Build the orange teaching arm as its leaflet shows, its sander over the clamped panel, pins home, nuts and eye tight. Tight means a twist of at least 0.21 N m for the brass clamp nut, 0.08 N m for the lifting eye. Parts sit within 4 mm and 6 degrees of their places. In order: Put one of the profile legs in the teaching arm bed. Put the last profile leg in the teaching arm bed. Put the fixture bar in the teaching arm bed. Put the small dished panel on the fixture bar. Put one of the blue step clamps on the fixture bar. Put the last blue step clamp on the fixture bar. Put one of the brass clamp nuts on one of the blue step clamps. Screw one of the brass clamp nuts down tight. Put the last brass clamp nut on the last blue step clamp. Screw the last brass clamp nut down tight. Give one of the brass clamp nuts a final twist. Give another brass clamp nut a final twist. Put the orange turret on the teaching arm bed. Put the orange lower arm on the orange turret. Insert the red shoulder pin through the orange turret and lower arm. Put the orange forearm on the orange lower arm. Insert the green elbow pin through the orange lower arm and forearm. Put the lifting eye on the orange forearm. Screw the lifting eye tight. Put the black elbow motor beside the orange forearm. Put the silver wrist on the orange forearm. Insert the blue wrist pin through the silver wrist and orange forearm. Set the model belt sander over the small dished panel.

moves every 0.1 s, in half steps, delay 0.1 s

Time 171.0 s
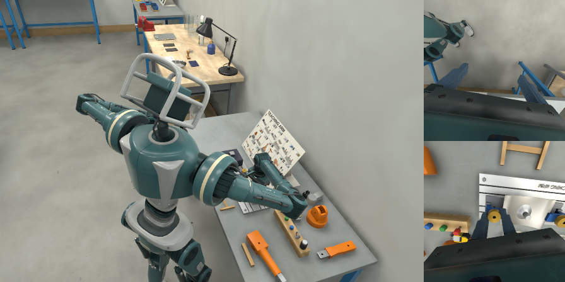C538 R567779497500600499448501585027e585713425 L433764551500600500484500599110e364683536

R500502500503616500500e493514496
R500502500503616500500
R500502500503616500500
R500502500503616500500
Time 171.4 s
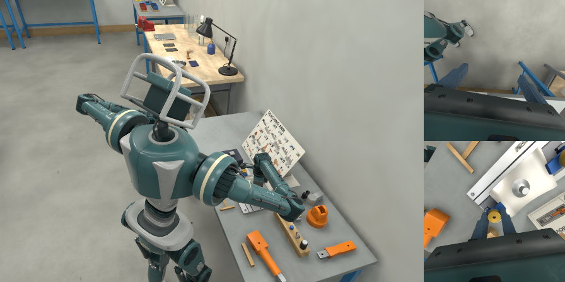C538 R567779497500600499538501593027e582718424 L433764551500600500484500599110e364683536

R500502500501608501500
R500502500501568501500
R500502500501528499500
hold
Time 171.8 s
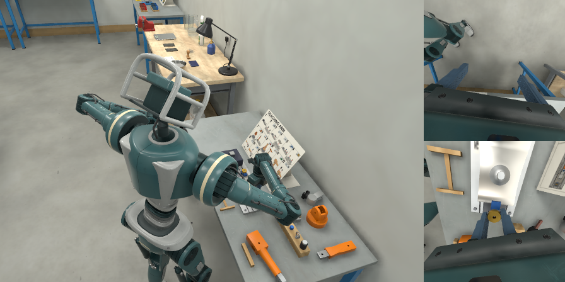C538 R567779497500600499579500562027e580721423 L433764551500600500484500599110e364683536

hold
R500502500500498500515
R501502501500498500510
Re503494500
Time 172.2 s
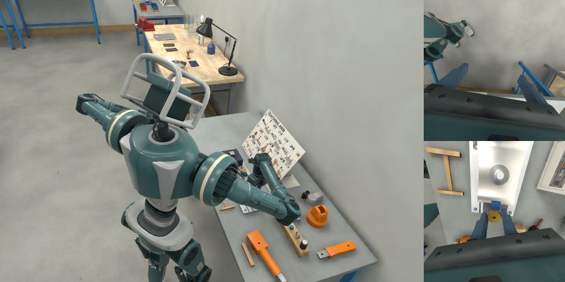C538 R567779497500600499579501562034e580721423 L433764551500600500484500599110e364683536

hold
R500500500500494500500
R499500499500454500500
R500500500500412500500
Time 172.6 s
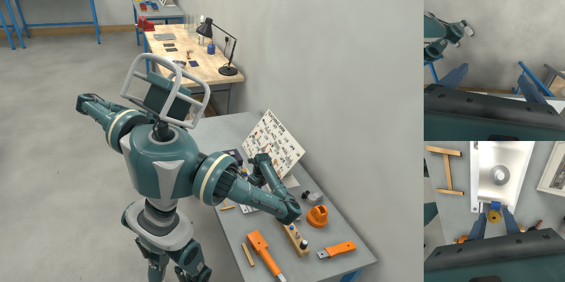C538 R567779497500600499576501566037e581720423 L433764551500600500484500599110e364683536

R500498500500388500500
R500500500500384500500e514476506
R500500500500384500500
R500500500499384499500
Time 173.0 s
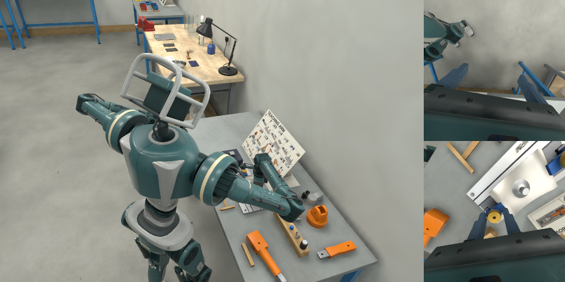C538 R567779497500600500506500600037e583717424 L433764551500600500484500599110e364683536

R500500500499384499500
R500500500500384500500
R500500500500384500500
R500500500500384500500e510478507
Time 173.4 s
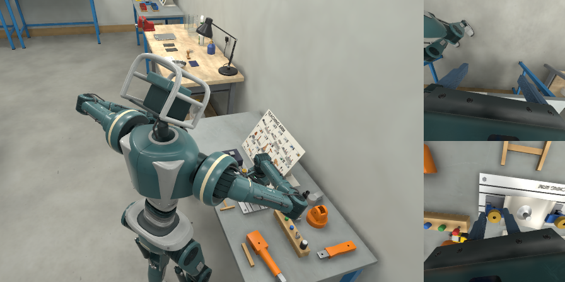C538 R567779497500600500430500572037e585713425 L433764551500600500484500599110e364683536

R500500500499384499500
R500500500499384499500
R500500500500384500500
R500498500500384500500
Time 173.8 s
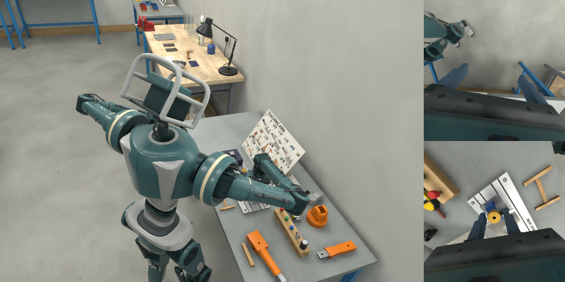C538 R567779497500600500400500496037e586709426 L433764551500600500484500599110e364683536

R500500500499386499500
R499500501499384499500
R500500500500384500500e505482509
R500500500500382500500
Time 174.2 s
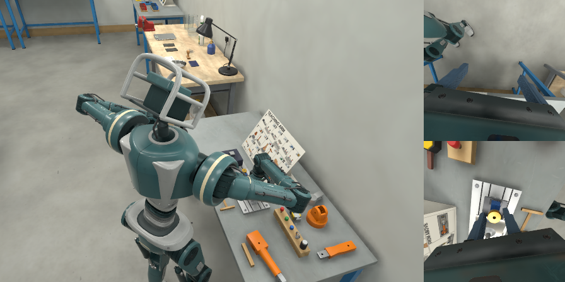C538 R567779497500600499436499423037e587707427 L433764551500600500484500599110e364683536

R500500500500386500500
R500500500499384499500
R500500500499382499500
R499500501500384500500
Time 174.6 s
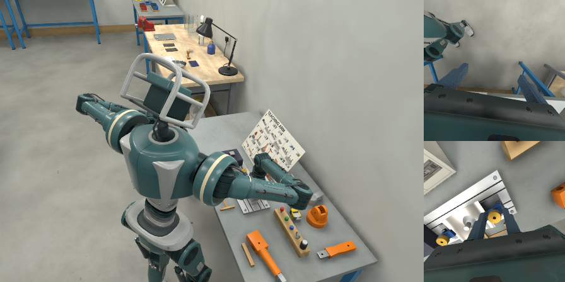C538 R567779497500600499515499401037e588704428 L433764551500600500484500599110e364683536

R500500500500386500500e505482506
R500500500500384500500
R500500500500384500500
R500500500500392500500
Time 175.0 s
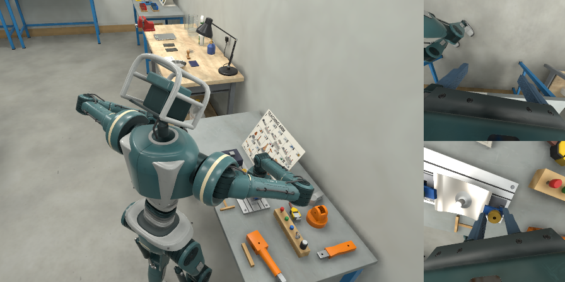C538 R567779497500600499583500444037e589701429 L433764551500600500484500599110e364683536

R500500500500432500500
R500500500500472500500
hold
R500500500500500500463
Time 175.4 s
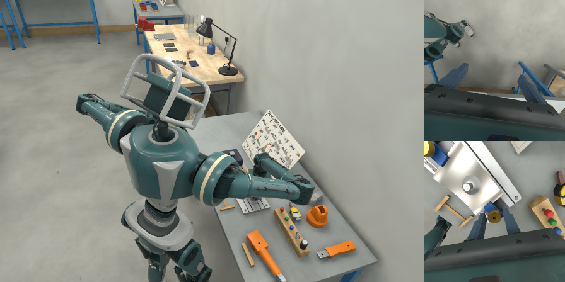C538 R567779497500600499599500483037e589700430 L433764551500600500484500599110e364683536

hold
hold
hold
R500500500500508500500
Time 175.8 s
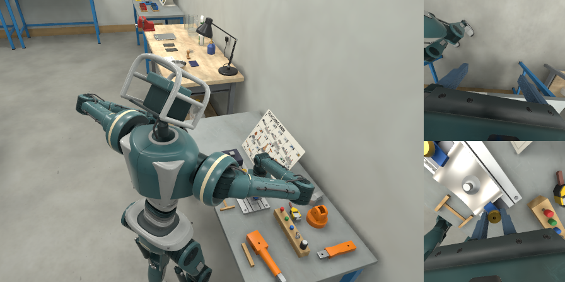C538 R567779497500600499598500483027e589700430 L433764551500600500484500599110e364683536

R500500500500544500500
R500500500500584500500
R500500500500606500500e499506496
R500500500500610500500
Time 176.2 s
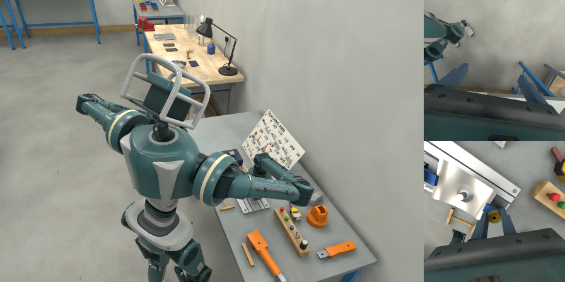C538 R567779497500600499584500446027e589701429 L433764551500600500484500599110e364683536

R500500500501610501500
R500500500501610501500
R500500500500612500500
R500500500500612500500
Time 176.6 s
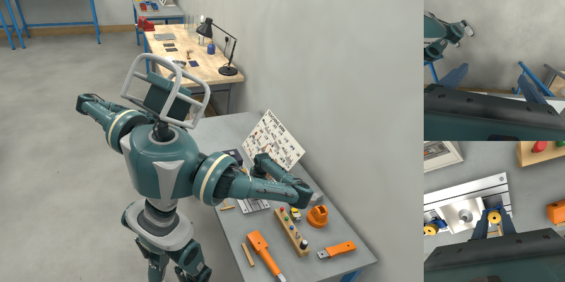C538 R567779497500600499520499402027e589703428 L433764551500600500484500599110e364683536

R499500501501610501500e497508497
R499500501501612501500
R499500501501610501500
R499500501501610501500
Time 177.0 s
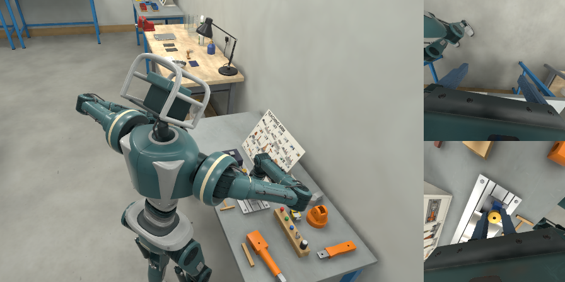C538 R567779497500600499436499424027e588706427 L433764551500600500484500599110e364683536

R499500501501610501500
R499500501500610500500
R500500500500610500500e497508497
R501500501503610500500
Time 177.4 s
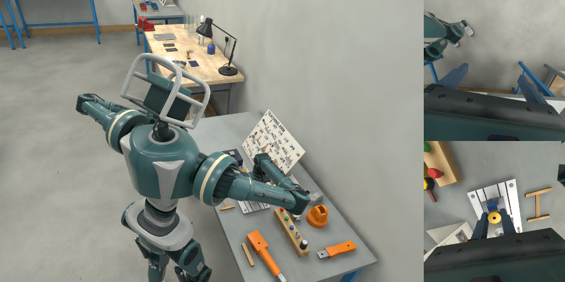C538 R567779497500600499400500493027e586709426 L433764551500600500484500599110e364683536

R501500501503610500500
R501500501501612501500
R501500501501610501500
R501500501501612501500
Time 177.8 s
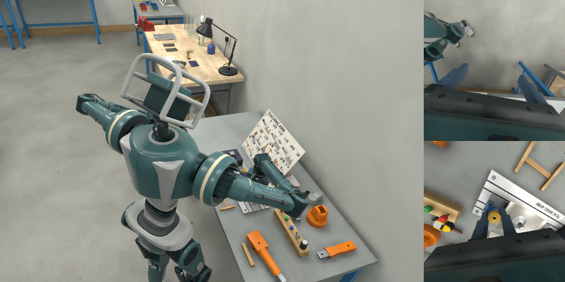C538 R567779497500600499419500559027e585711425 L433764551500600500484500599110e364683536

R501500501501610501500e494512497
R501500501501610501500
R501500501501610501500
R501500501501612499500
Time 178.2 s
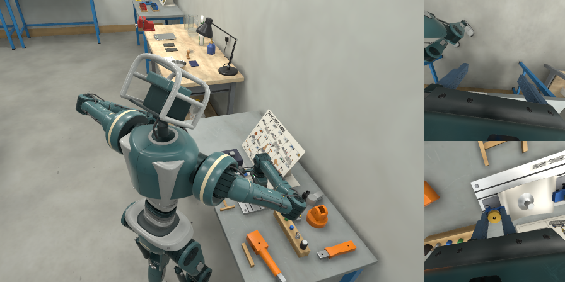C538 R567779497500600499495501600027e583716424 L433764551500600500484500599110e364683536

R503500500501610499500
R503500500503612500500e492516494
R503500500503610500500
R503500500500602500500
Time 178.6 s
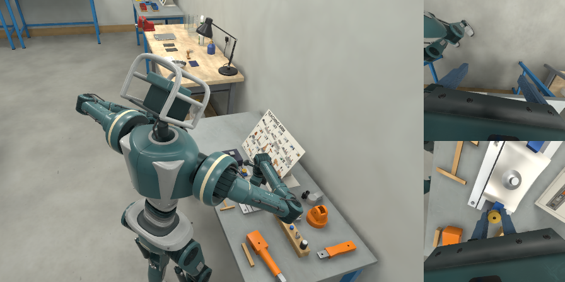C538 R567779497500600499561501580027e582719424 L433764551500600500484500599110e364683536

R501500499500566500500
hold
R501500499500504500500
hold
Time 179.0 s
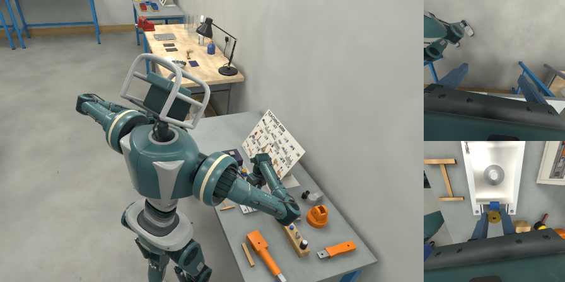C538 R567779497500600499586501550027e580722423 L433764551500600500484500599110e364683536

R501500499500500500515
R501500499500500500510
hold
hold
R499500501500492500500
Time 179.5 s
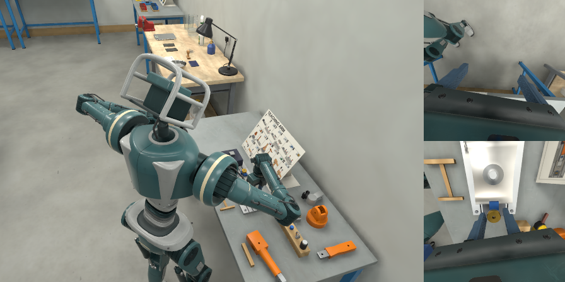C538 R567779497500600499587501550037e580722423 L433764551500600500484500599110e364683536

R500500500500452500500
R500500500500410500500e513478502
R500500500499390499500
R500500500499386499500
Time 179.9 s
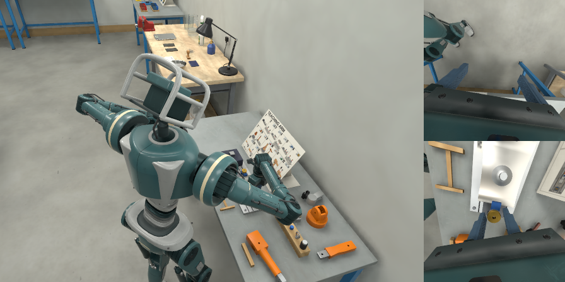C538 R567779497500600499566501575037e581720423 L433764551500600500484500599110e364683536

R500500500500384500500
R500500500500384500500
R500500500500384500500e511478506
R500500500500384500500
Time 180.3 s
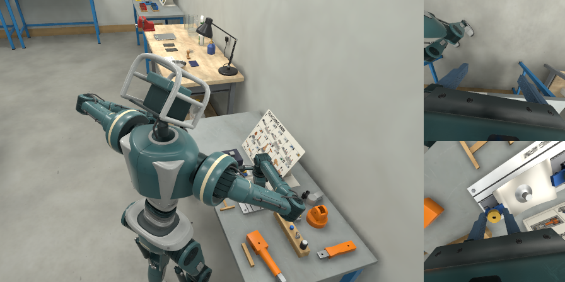C538 R567779497500600500489500599037e583716424 L433764551500600500484500599110e364683536

R500498500500384500500
R500500500499386499500
R500500500499384499500
R500500500500384500500
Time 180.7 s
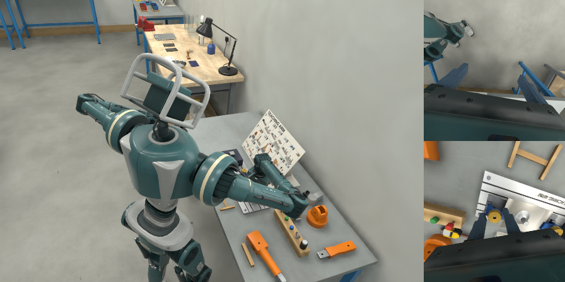C538 R567779497500600500419500558037e585712425 L433764551500600500484500599110e364683536

R500500500500384500500e508480506
R500500500499386499500
R500500500499386499500
R499500501500384500500
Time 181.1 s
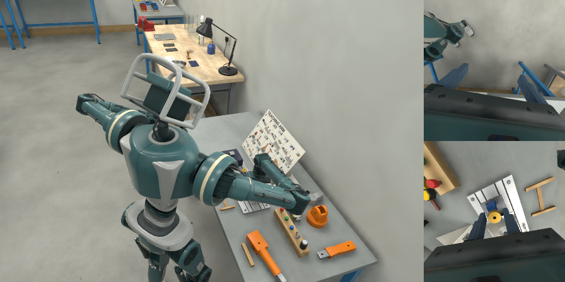C538 R567779497500600499402500479037e587708426 L433764551500600500484500599110e364683536

R500500500500384500500
R500500500499384499500
R500500500499384499500e507480507
R499500501500382500500
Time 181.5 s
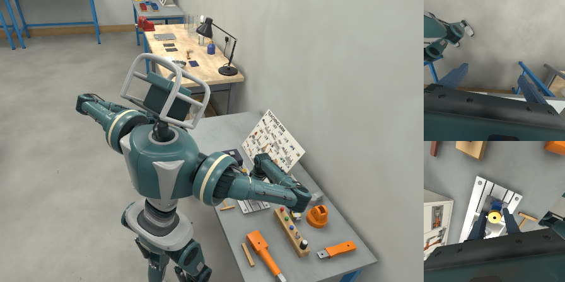C538 R567779497500600499450499414037e588706427 L433764551500600500484500599110e364683536

R500498500500384500500
R500500500500384500500
R500500500500384500500
R500500500500384500500
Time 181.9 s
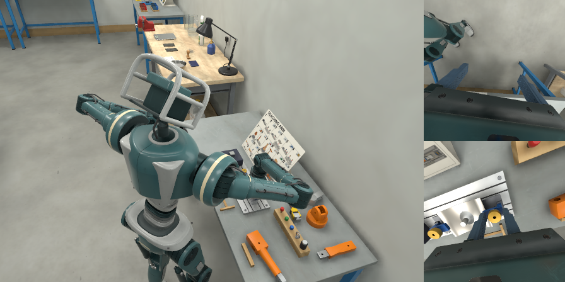C538 R567779497500600499531499405037e589703428 L433764551500600500484500599110e364683536

R500500500499382499500e504482507
R500500500501392499500
R500500500500430500500
R500500500500472500500
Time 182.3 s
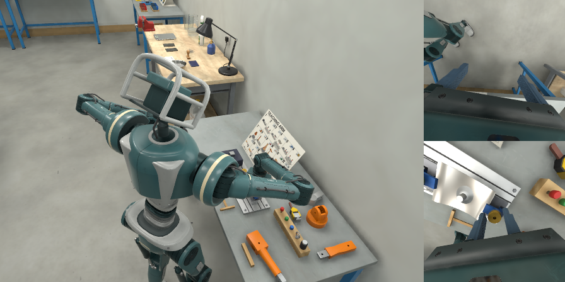C538 R567779497500600499591500458037e589700430 L433764551500600500484500599110e364683536

hold
R500500500500500500463
hold
hold
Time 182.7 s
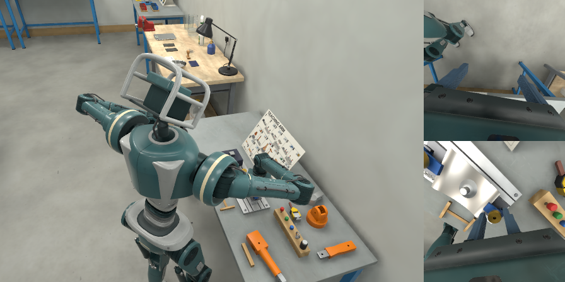C538 R567779497500600499595500469037e589700430 L433764551500600500484500599110e364683536

hold
R500500500500508500500
R500500500500544500500
R500500500500582500500
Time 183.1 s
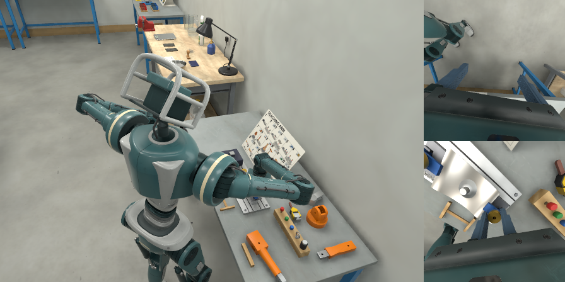C538 R567779497500600499593500464027e589700429 L433764551500600500484500599110e364683536

R500500500501602501500
R500500500501608501500
R500500500501608501500e499506496
R500500500501610501500
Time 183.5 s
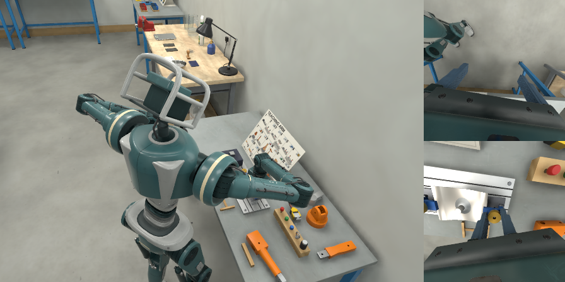C538 R567779497500600499546499411027e589702428 L433764551500600500484500599110e364683536

R499500501501608501500
R499500501501604501500
R499500501501580501500
R499500501501554501500
